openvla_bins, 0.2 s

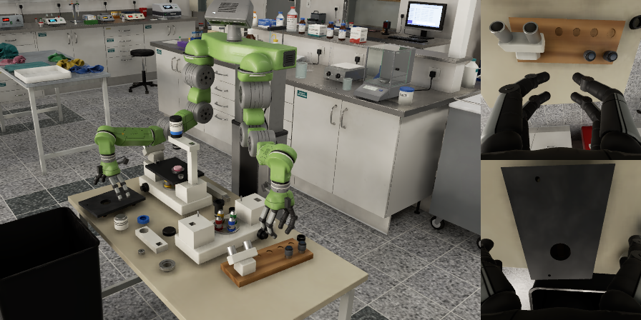R -547 137 1969, -2 92 39, 71 29 -65, 126, tips 19 -101 128, 18 102 129, -18 100 130, -18 -102 129. L 122 228 1509, -2 92 39, 84 -19 50, 35, tips 18 25 147, 18 -25 147, -18 -25 147, -18 25 147. Base. Camera 976, 2 -92 -39

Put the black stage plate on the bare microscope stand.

127 135 131 128 128 128 255 128 131 130 128 124 131 128 123 131 128 131 131 128 128 128 128 128 128 70 128 128 128 128 128 128 128 128 128 128 128 128 128 128 128
